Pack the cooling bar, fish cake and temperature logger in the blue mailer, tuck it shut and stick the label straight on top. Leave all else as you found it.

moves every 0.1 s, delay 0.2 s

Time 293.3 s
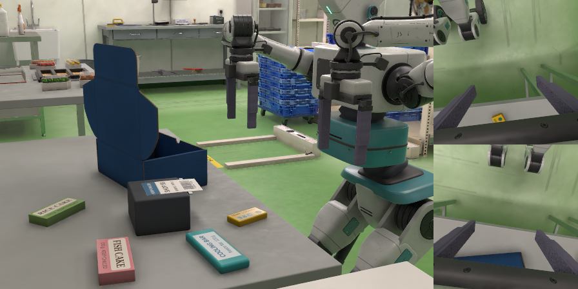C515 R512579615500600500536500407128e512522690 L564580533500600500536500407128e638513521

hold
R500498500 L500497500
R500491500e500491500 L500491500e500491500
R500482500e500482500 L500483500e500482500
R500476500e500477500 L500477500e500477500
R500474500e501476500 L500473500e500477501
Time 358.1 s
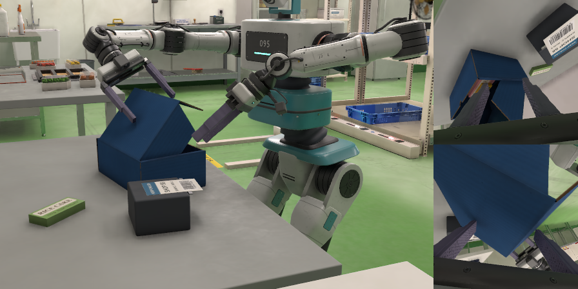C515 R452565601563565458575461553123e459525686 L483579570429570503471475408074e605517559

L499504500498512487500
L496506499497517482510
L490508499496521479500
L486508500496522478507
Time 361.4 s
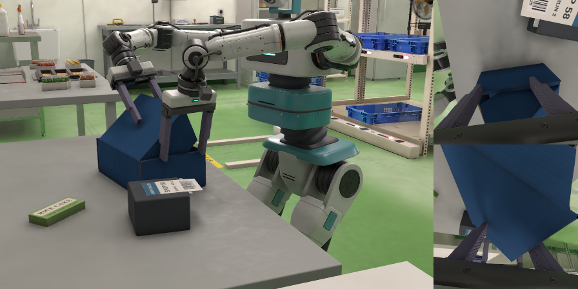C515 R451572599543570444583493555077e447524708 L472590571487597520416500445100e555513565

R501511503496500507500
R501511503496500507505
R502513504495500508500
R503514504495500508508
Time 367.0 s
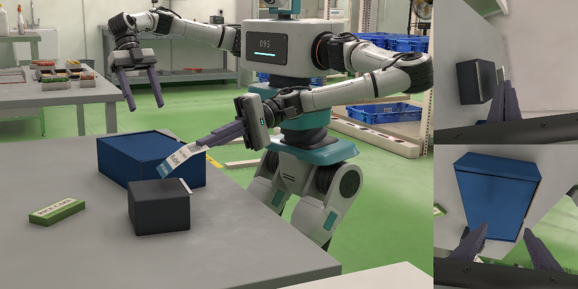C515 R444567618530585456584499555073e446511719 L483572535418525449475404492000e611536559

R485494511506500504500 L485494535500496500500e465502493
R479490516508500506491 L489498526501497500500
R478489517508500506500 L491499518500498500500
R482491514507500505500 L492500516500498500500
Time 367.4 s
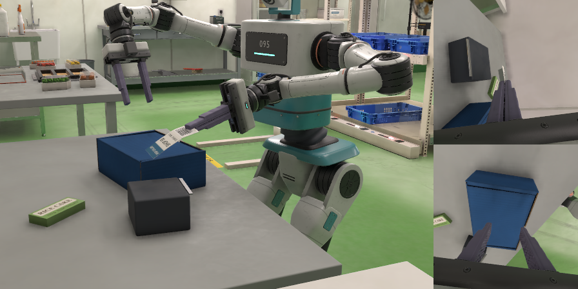C515 R437564623524590464584499555052e448508718 L476568552421526444474404491000e597537556

R490495508504500503500 L489500524500497500500
L486500532501496499500
L488500529500496499500
L491500520500497500500
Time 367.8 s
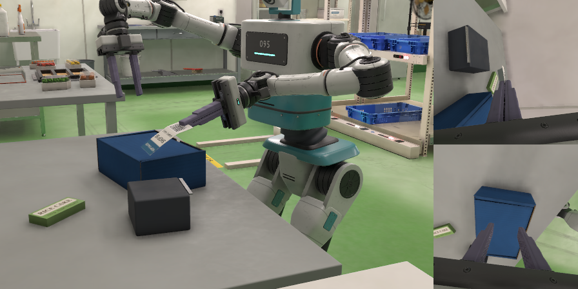C515 R431561628519594471584500555051e449504716 L472568561424527441474404489000e586539556

L493500517500498500500e474500505
L492500519500498499500e472502507
L488500527500497499500e461504512
L486501532501496500500
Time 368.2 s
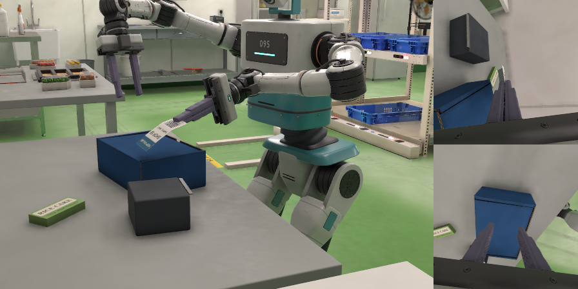C515 R431561628519594471584500554051e449504716 L468568572427528438474404488000e567541559

L489500526501497500500
L493500517500498500500
L492500518500498500500
L489500526500497499500
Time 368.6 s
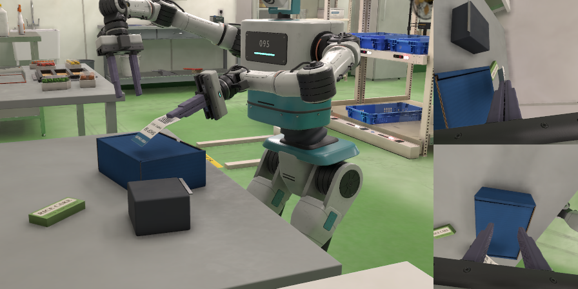C515 R431561628519594471584500554051e449504716 L463568583430528435474404486000e552543565

L485500535500495499500
L482500540500495499500e454506538
L484500536501496499500e462499534
L489500526501497500500e472484525
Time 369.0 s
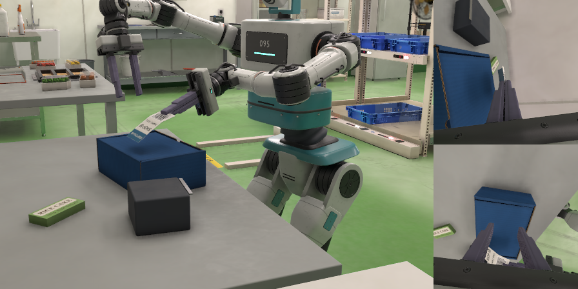C515 R431561628519594471584500554051e449504716 L457568597435529430474405485000e536546577

L495500513e485484513
R500500500 Le495492504
L500501500
L500500500500500500500
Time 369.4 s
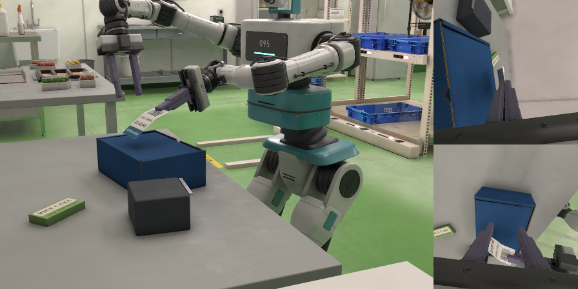C515 R431561628519594471584500554051e449504716 L454568604437530428474405483000e528542584

hold
hold
L498509498
L496518497500499500500
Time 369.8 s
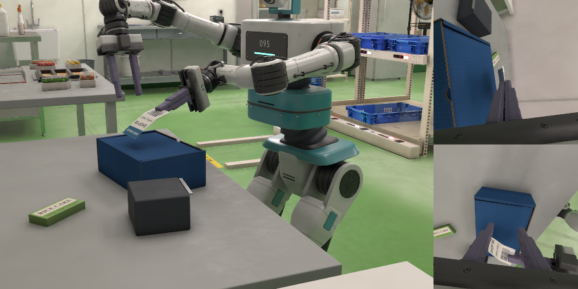C515 R431561628519594471584500554051e449504716 L454568604437530428474405483000e528542585

L497519497
L499515500
L501512501
L503511502
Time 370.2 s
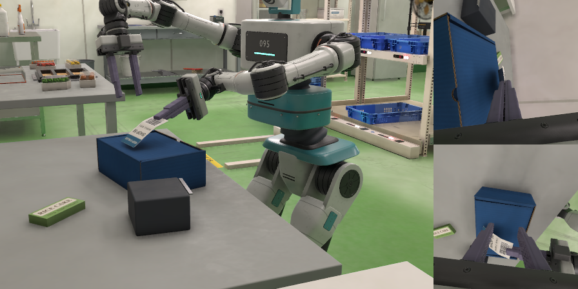C515 R431561628519594471584500554051e449504716 L453575604438530428475405483000e528546585

L504511502
L504511503
L503510503
L502510502
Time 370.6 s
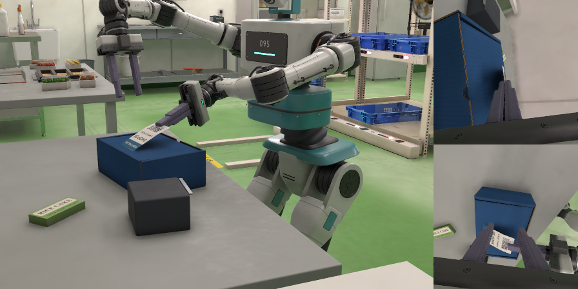C515 R431561628519594471584500554051e449504716 L455580604437530428474405483000e529549586

L501509501
L501508501500500499515
L501505500
L501502500500500500500
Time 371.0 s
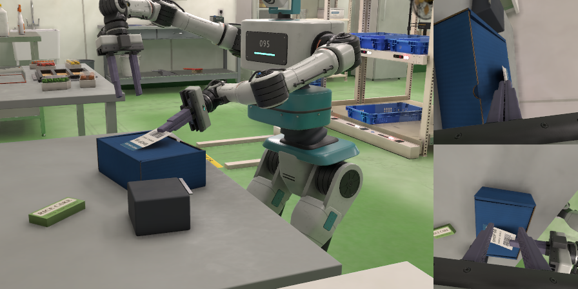C515 R431561628519594471584500554051e449504716 L455583605437530428474405483000e529550586

hold
hold
hold
hold
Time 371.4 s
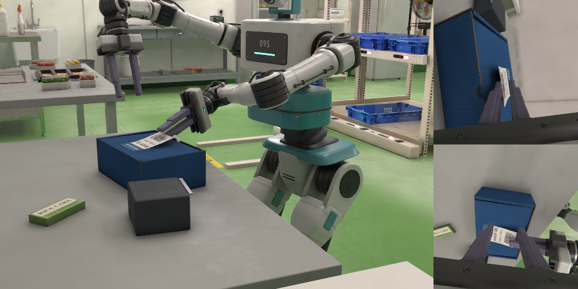C515 R431561628519594471584500554051e449504716 L456584605438530428474405483015e529551587

hold
L505499504e498497501
L508499512501501500500e487473507
R501501498 L514497511501500500506e479442512
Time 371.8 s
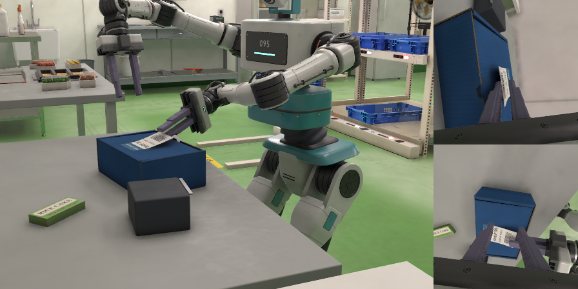C515 R431561628519594471584500554051e449504716 L456584605438530428474405483015e529551587

R505507488 L520491503e485442510
R510513478 L524486496500499500522e495450506
R512516472 L524479488500499499500e503448501
R511515474 L523472481500499499525e512444495
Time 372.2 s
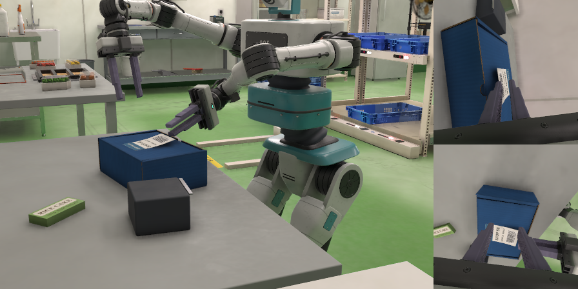C515 R432563625519594471584500554051e450504714 L463582608437530428475405483017e523533590

R508511482 L522470477e519442494
R506509487500499500500 L521472477500499500507e522447496
R507509483 L517477482e521463494
R510512478 L512484488
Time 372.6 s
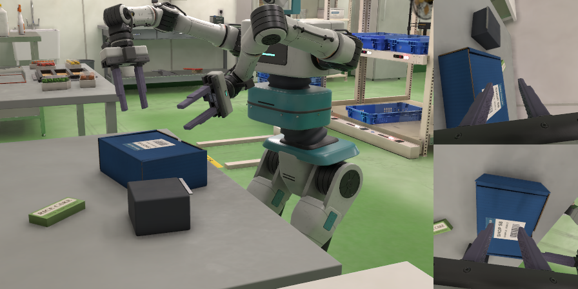C515 R437569615519594471584500555051e452507705 L473570600437530428475405483060e527509589

R508511482 L506492494
R505508487 L502498498
R507510483
R511516476
